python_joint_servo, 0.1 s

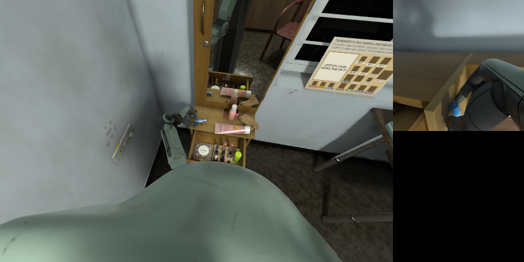R joints -34 19 68 -56 -65 16, 661 164 157, 20 -71 -67, 96 27 1, 16, tips 19 31 148, 20 81 150, 8 52 90, -13 48 80. Torso joints 591. Base. Camera 95 16 1005, 50 13 -86, 25 -97 0
arm.servo_j([-0.591, 0.330, 1.182, -0.976, -1.136, 0.287])
arm.gripper.move(0.016)
arm.move_thumb(0.019, 0.031, 0.148)
arm.move_index(0.020, 0.081, 0.150)
arm.move_middle(0.008, 0.052, 0.090)
arm.move_ring(-0.013, 0.048, 0.080)
torso.move(0.591)
base.move(0.000, 0.000, 0.000)

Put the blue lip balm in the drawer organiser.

arm.servo_j([-0.591, 0.334, 1.173, -0.978, -1.136, 0.291])
arm.gripper.move(0.010)
arm.move_thumb(0.019, 0.035, 0.148)
arm.move_index(0.020, 0.077, 0.150)
